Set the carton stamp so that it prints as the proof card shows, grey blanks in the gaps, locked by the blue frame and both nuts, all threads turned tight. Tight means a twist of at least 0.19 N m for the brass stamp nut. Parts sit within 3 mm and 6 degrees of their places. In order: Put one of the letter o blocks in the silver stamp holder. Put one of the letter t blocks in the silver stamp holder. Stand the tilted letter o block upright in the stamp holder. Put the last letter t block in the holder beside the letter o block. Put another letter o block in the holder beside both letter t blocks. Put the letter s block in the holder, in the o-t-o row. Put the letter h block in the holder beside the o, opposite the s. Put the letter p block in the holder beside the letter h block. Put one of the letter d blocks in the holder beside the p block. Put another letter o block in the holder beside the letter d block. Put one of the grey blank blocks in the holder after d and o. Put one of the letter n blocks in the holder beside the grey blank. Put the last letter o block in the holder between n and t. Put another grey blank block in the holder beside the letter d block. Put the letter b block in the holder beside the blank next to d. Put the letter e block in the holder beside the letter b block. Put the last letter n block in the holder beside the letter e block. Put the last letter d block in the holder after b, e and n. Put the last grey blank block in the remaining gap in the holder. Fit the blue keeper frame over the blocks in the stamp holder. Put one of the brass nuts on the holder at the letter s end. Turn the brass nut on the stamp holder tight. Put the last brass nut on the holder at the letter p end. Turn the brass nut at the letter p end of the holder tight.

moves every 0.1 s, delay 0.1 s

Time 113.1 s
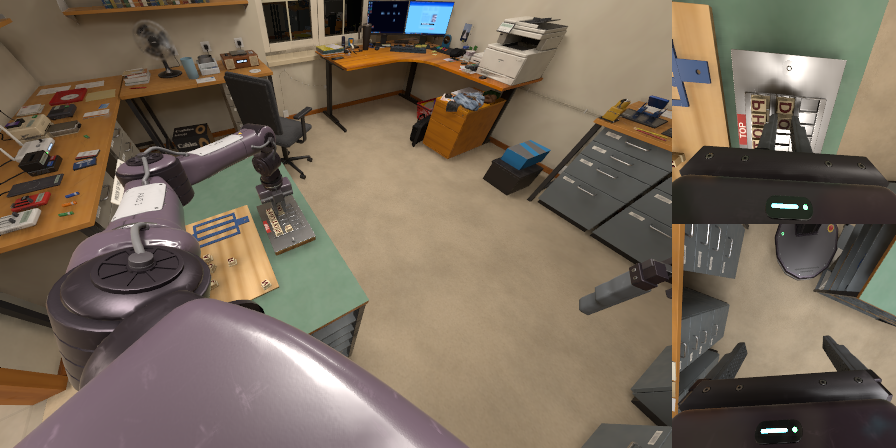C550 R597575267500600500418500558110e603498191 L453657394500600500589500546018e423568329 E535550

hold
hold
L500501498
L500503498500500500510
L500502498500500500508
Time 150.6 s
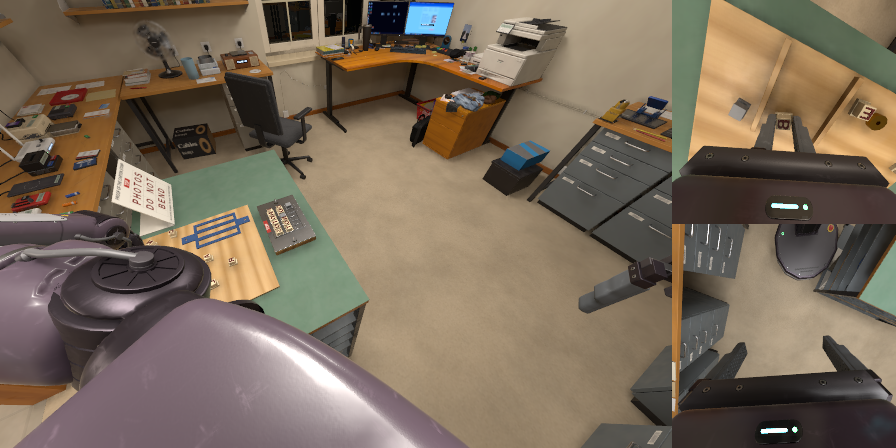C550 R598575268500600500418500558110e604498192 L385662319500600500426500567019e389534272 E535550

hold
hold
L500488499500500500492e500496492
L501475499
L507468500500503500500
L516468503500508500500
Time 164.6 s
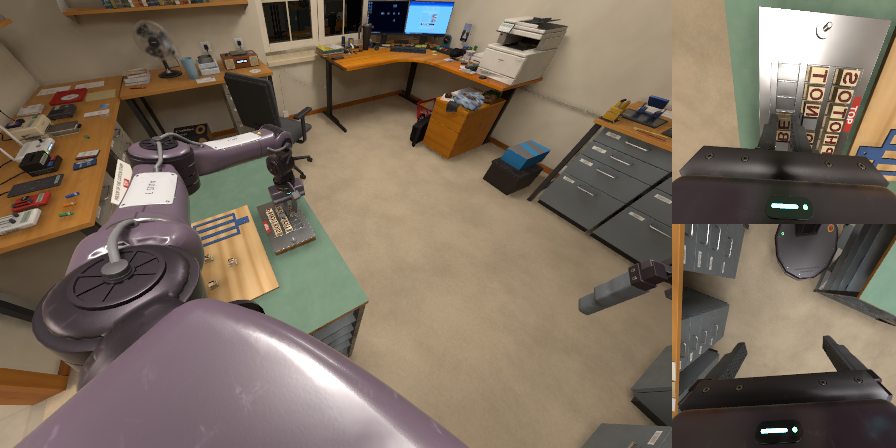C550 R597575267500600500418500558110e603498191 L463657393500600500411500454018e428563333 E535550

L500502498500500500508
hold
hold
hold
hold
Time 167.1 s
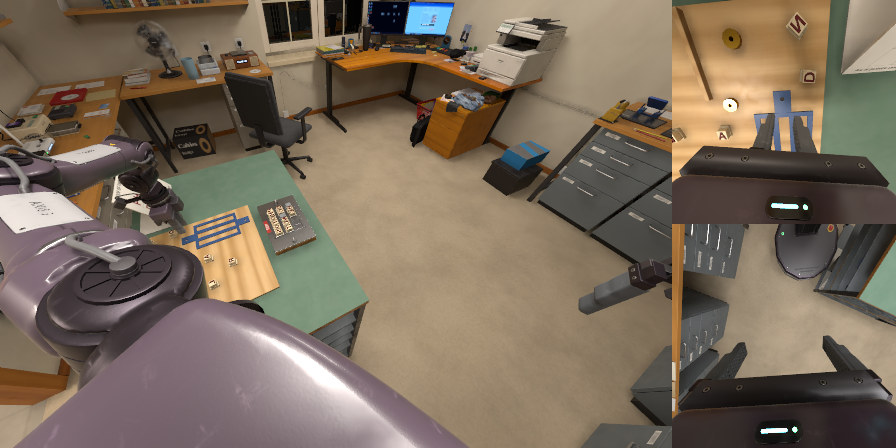C550 R598575268500600500418500558110e604498192 L368651368501600500480501598026e397552305 E535550

L445503483501532501500
L453503486501527500500
L463503489500521500500
L478506493500513501500
L491508496501506501500
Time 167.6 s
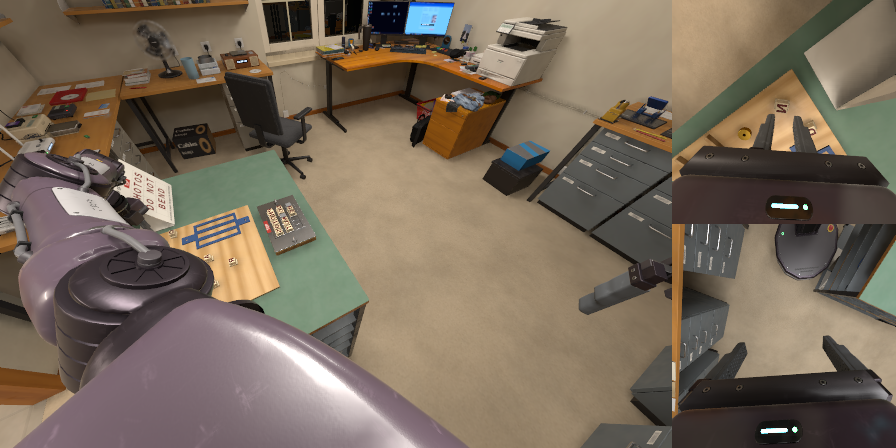C550 R598575268500600500418500558110e604498191 L345654362500600499525501597026e402558312 E535550

L498506498501502500500
hold
hold
hold
hold
hold
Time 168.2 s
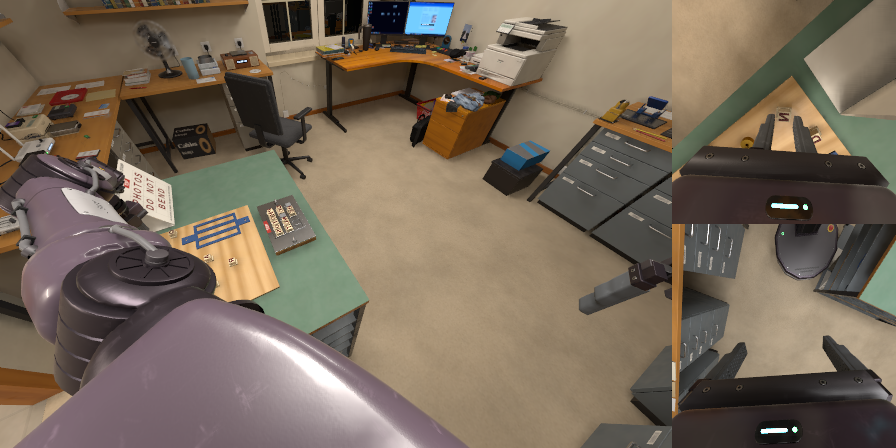C550 R598575268500600500418500558110e604498191 L345656362500600500527500596026e402558312 E535550

L501498498
hold
hold
hold
L501506498
L502513498500499500500
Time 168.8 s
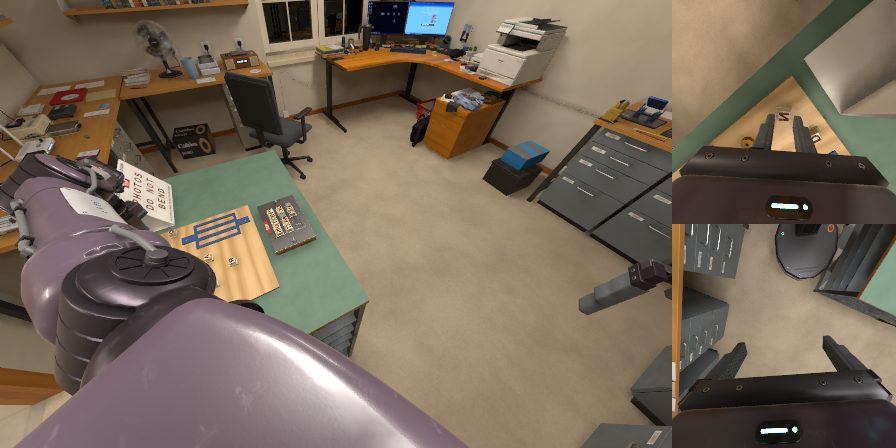C550 R598575268500600500418500558110e604498192 L345657362500600500527500596026e402558312 E535550

L502514498
L501511499
L501506499
L501501498
hold
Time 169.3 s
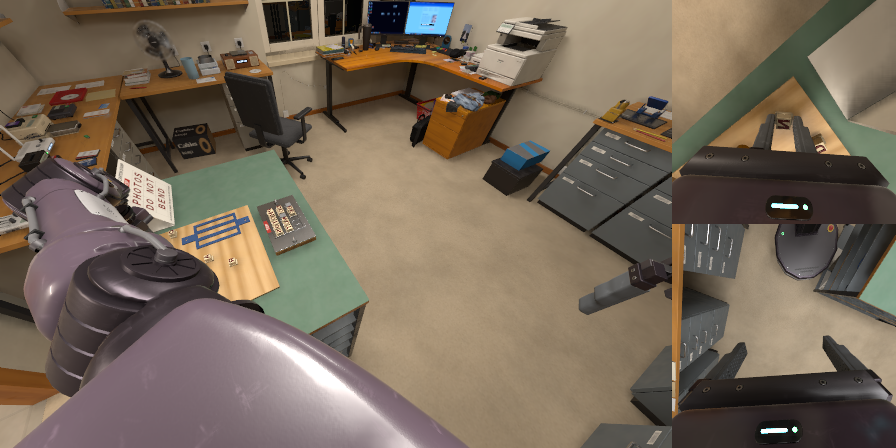C550 R598575268500600500418500558110e604498191 L345663361500600500526500597026e403560312 E535550

L500498499500500500487
hold
L501499498
hold
hold
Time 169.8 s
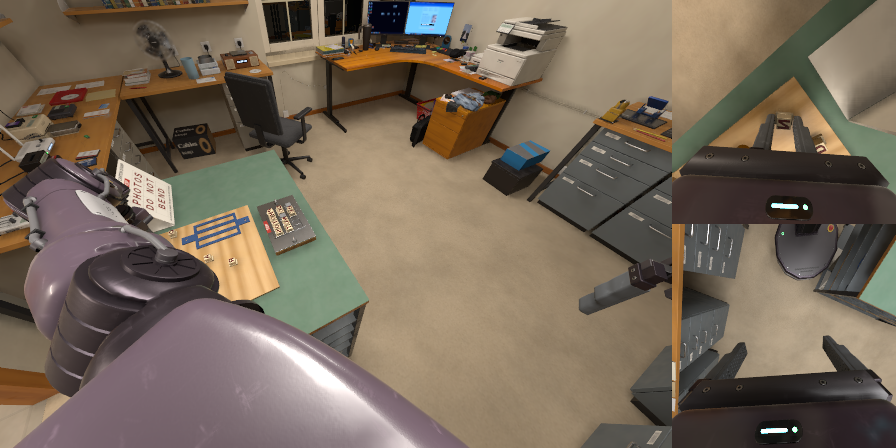C550 R598575268500600500418500558110e604498191 L345663361500600500526500597020e403560312 E535550

hold
hold
hold
L500487499501500501492
L501476500
L507470500500496500500
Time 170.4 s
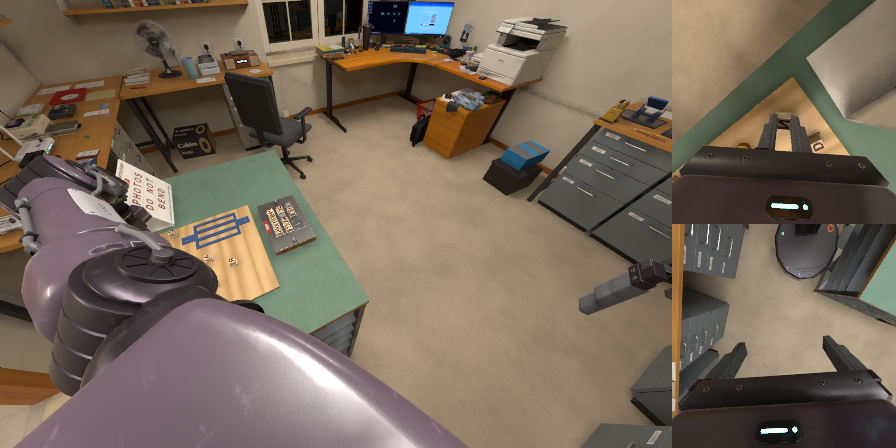C550 R598575268500600500418500558110e604498191 L345659362499600501526500597018e402559312 E535550

L516470501499491499500
L535480504499482499500
L552492508499473499500
L560496511500468500500
L562497512500467500500
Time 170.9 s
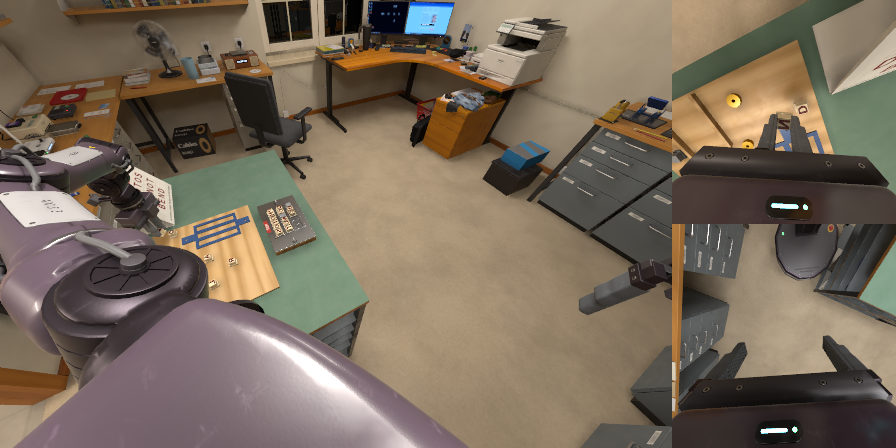C550 R598575268500600500418500558110e604498192 L366649366500600500487500599018e396551303 E535550

L563498513500467499500e497504497
L563499514500466499500e501507503
L562499514500465500500
L561499512500465500500
L562498512500466499500
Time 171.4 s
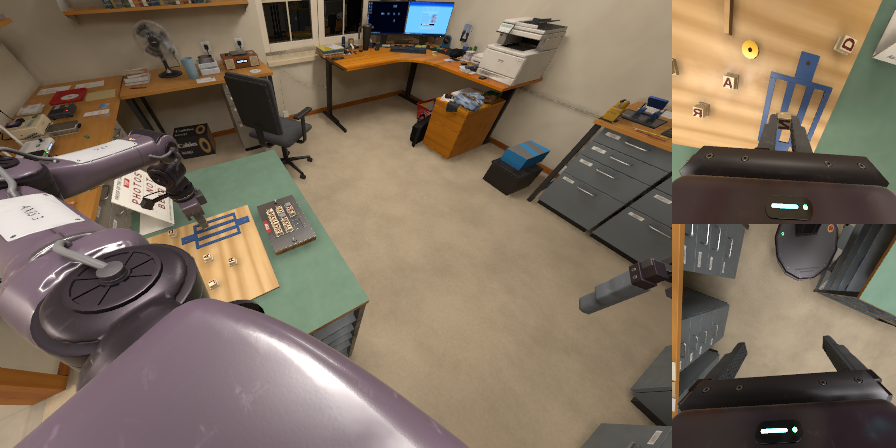C550 R598575268500600500418500558110e604498191 L400649374499600500430500571018e397553304 E535550

L562498512500466499500
L562498513500466500500
L562498513500466500500
L562498513500466499500
L561499512500466499500
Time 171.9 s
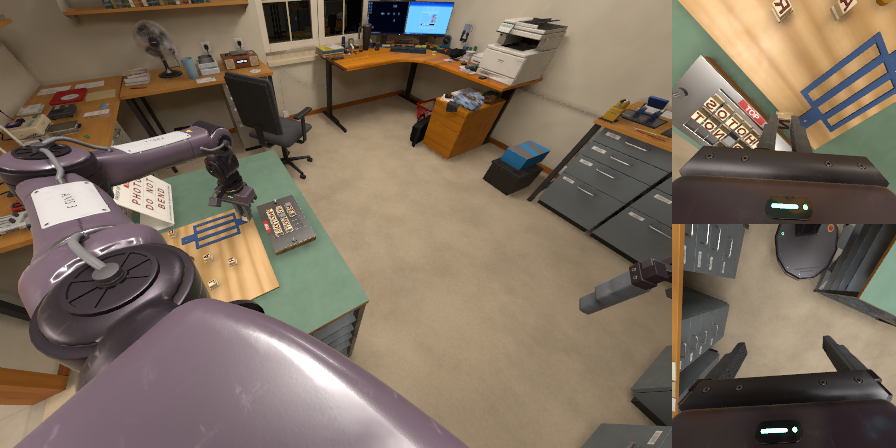C550 R597575268500600500418500558110e603498191 L434648382500600500401500516018e406555317 E535550

L560499512500466499500e530503529
L558498512500467500500
L551498511501471500500
L541501507500477500500
L526504504500485500500
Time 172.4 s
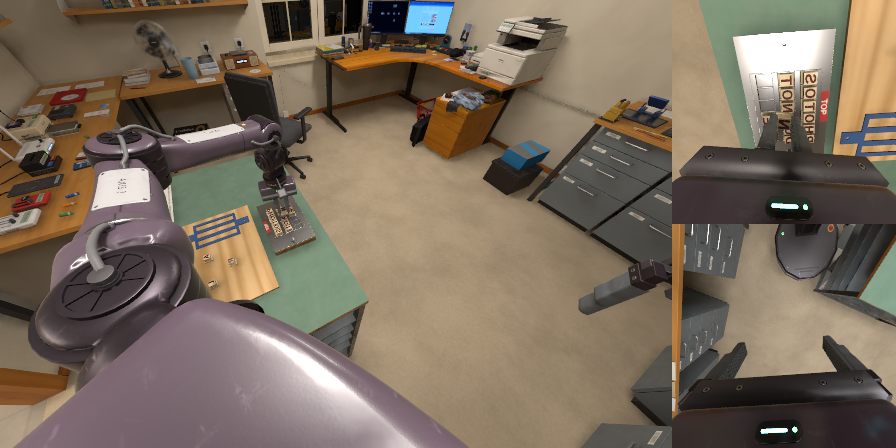C550 R597575267500600500418500558110e603498191 L460648387500600500407500464018e419557328 E535550

L512508501501492500500
L504506500
hold
hold
hold
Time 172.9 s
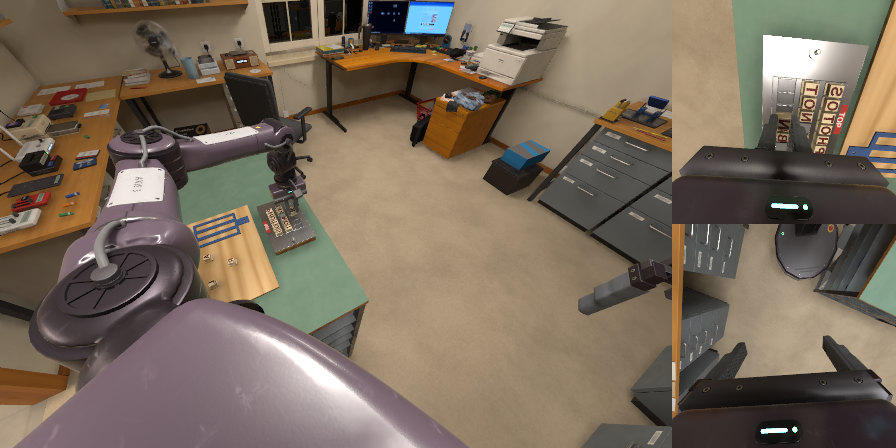C550 R597575267500600500418500558110e603498191 L466651389500600500411500454018e425559332 E535550

hold
L500503498
L500507497
L499508498
L499508498500499500500
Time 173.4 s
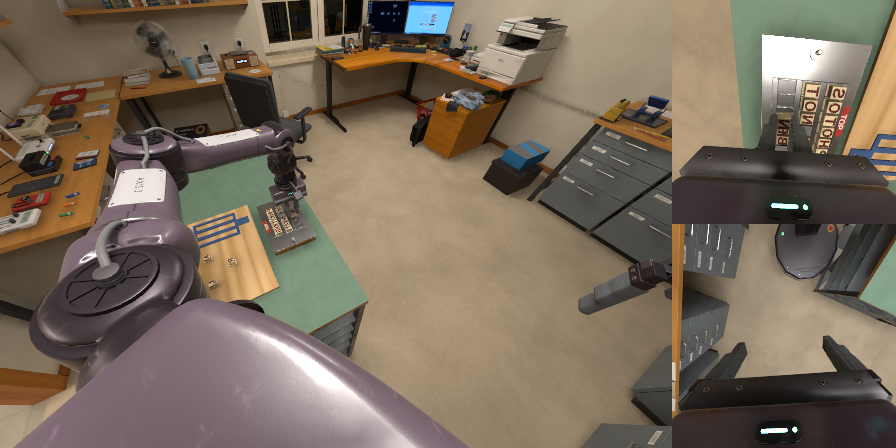C550 R597575267500600500418500558110e603498191 L466654389500600500411500454018e425560332 E535550

L500506498
L501504499500500500500
L501503499
L500502498
hold
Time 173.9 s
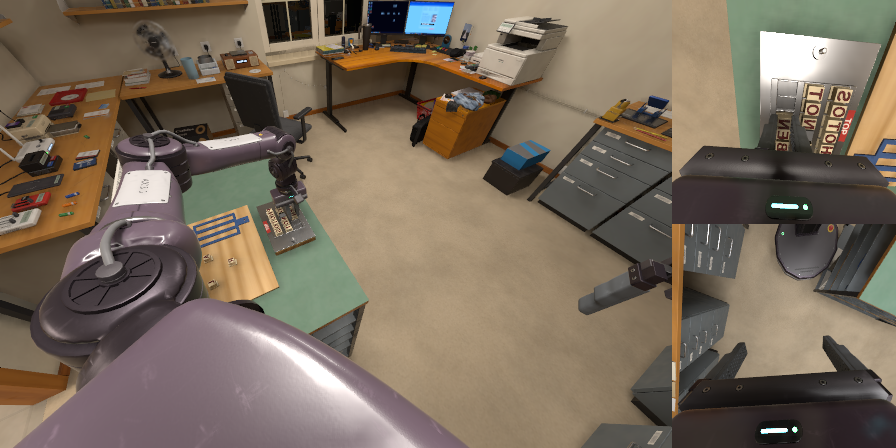C550 R597575267500600500418500558110e603498191 L466657389500600500411500454018e426561332 E535550

hold
hold
hold
L501501499
L501503499500500500510
L500503498500500500508
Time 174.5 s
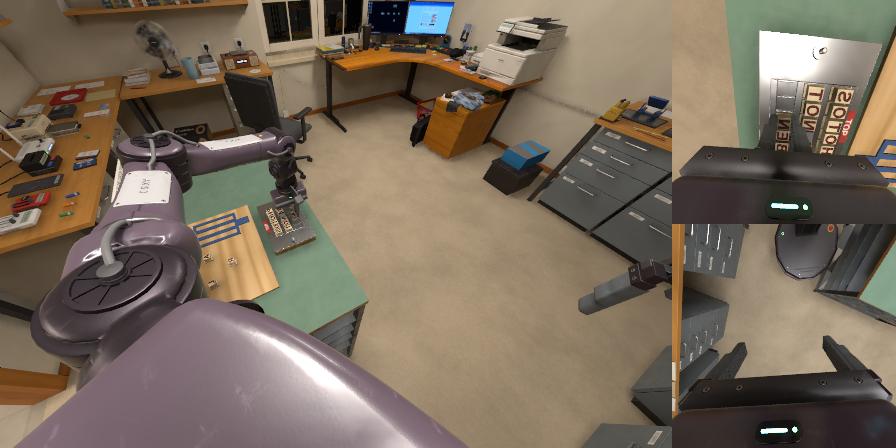C550 R597575267500600500418500558110e603498191 L466658389500600500411500454018e426561332 E535550

hold
hold
hold
hold
L500496499
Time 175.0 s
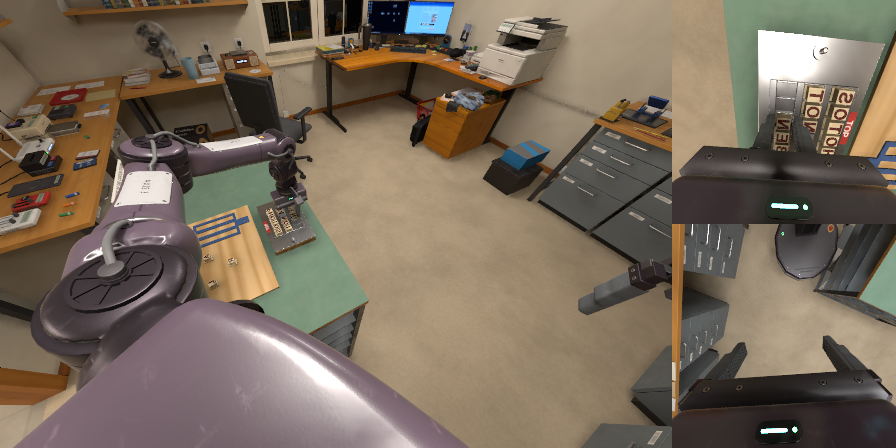C550 R597575267500600500418500558110e603498191 L466658388500600500411500454026e426562332 E535550

L500485499
L499474498500501500500
L490471496500505500500
L477476494500510500500
L459487492500518500500
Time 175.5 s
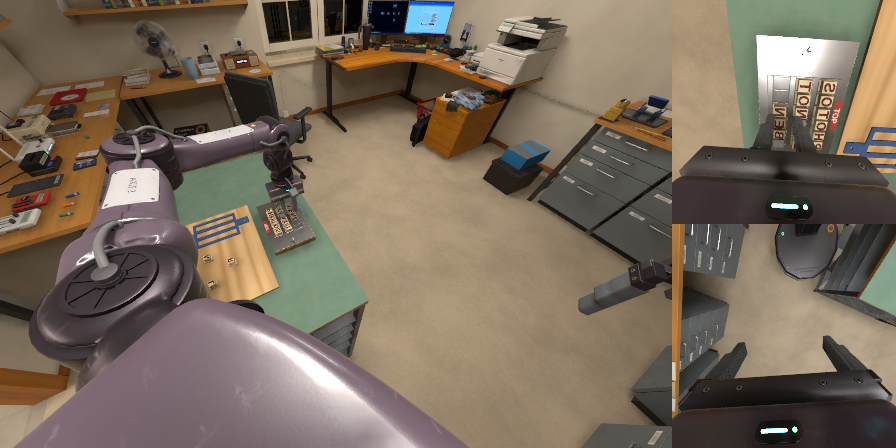C550 R597575267500600500418500558110e603498191 L460647388500600500408500461026e420558329 E535550

L446497491500524500500
L440503490500526500500
L439504490500527500500
L439503489500528500500
L440502489500528501500
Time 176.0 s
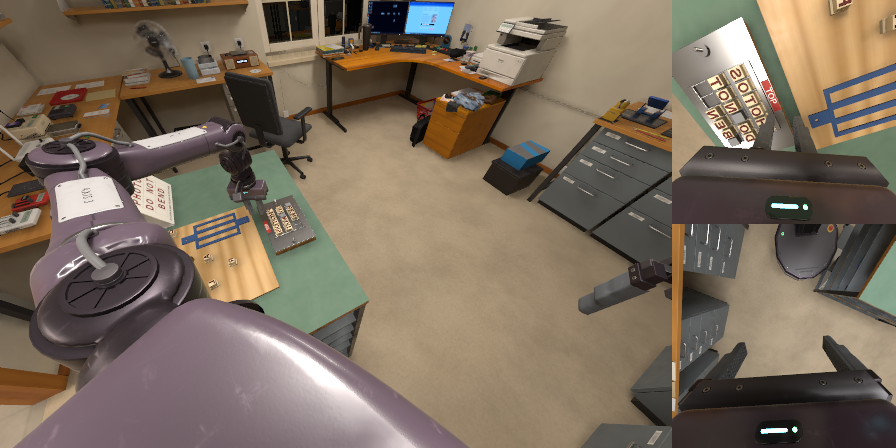C550 R597575268500600500418500558110e604498191 L429648383501600500400501509026e406555317 E535550

L440502489500528501500
L440503490500528500500
L439503490501527500500
L439503490501527500500
L439503489500528501500
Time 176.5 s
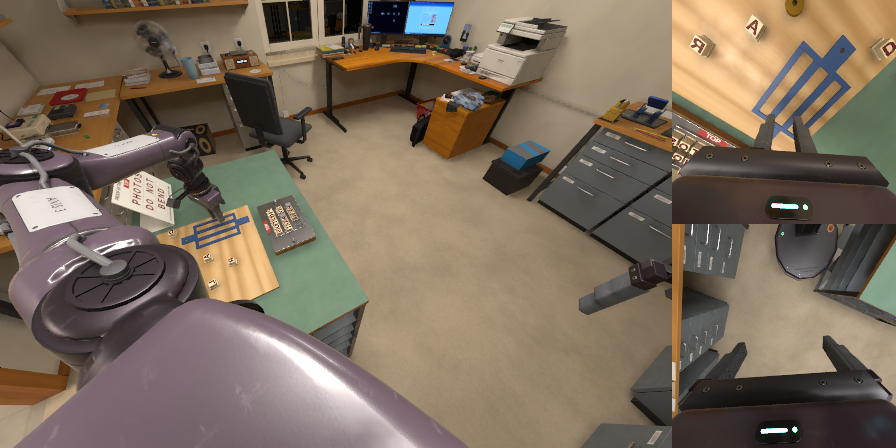C550 R597575268500600500418500558110e604498191 L395650378501600500418501557026e400554309 E535550

L441503489500528501500
L442502490500527500500
L444503491500526500500
L452504492501522501500
L462504493501517501500e517516518
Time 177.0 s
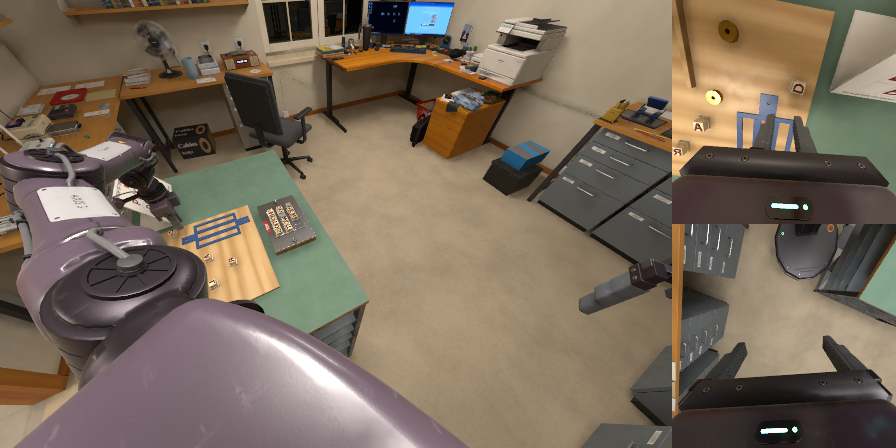C550 R598575268500600500418500558110e604498191 L367652374501600499451501587026e403556313 E535550

L476506495500511501500e515514515
L490507498500506501500e508509509
L498505498e504506503
L500501497
hold
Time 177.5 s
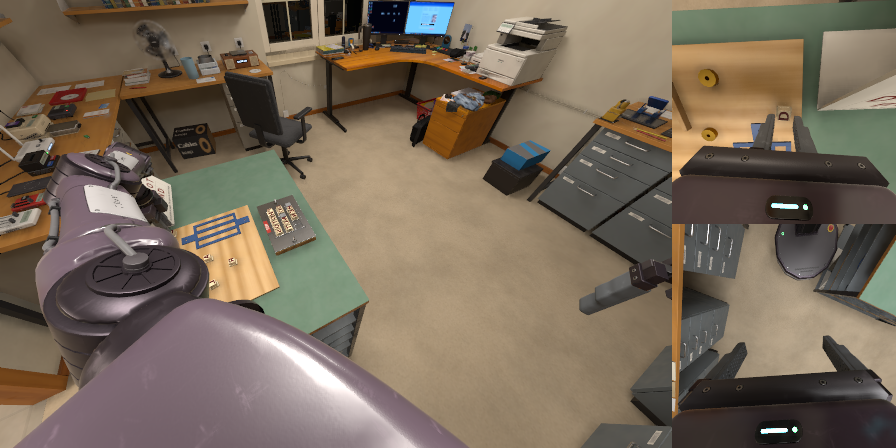C550 R598575267500600500418500558110e604498191 L358656373500600499464500593026e408562318 E535550

hold
L501507499
L501514499501499500500
L501514499
L500511498
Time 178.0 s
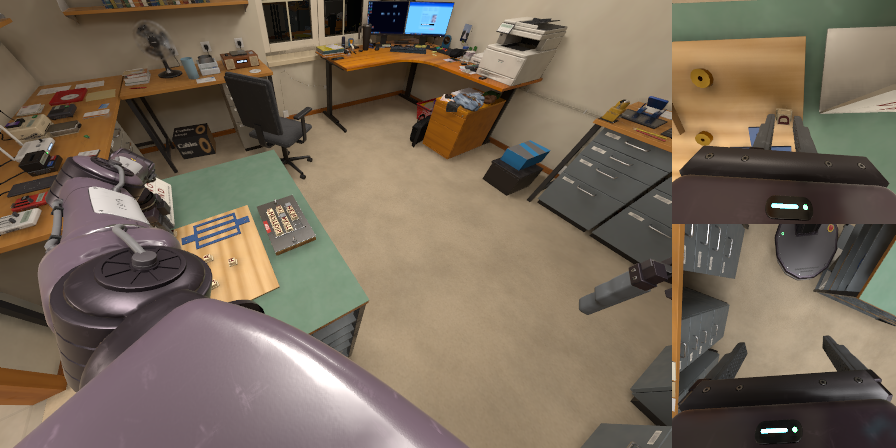C550 R598575268500600500418500558110e604498191 L358661373500600500464500593026e408564318 E535550

L501506498
L501501498500500500500
hold
L500498498500500500487
hold
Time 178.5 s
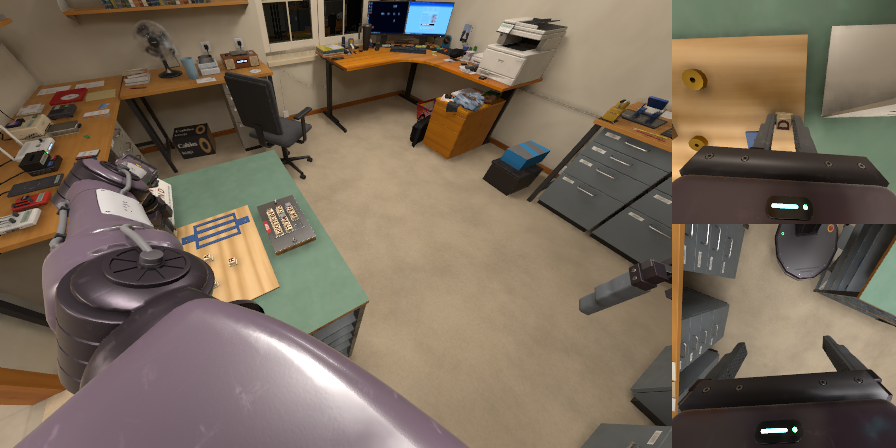C550 R598575268500600500418500558110e604498191 L358663373500600500463500593026e409565319 E535550

hold
L501499498
hold
hold
L501499498500500500492
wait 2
L501487499
